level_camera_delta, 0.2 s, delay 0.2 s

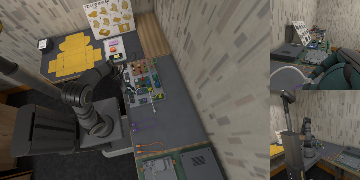R -89 692 283, 68 71 -16, 1 -23 -97, 4, tips 13 26 104, 13 47 106, 6 38 53. Base. Camera 903, -11 91 39, 99 12 0

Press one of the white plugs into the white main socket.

R489549598518483477496t502513496i502488496m500500501
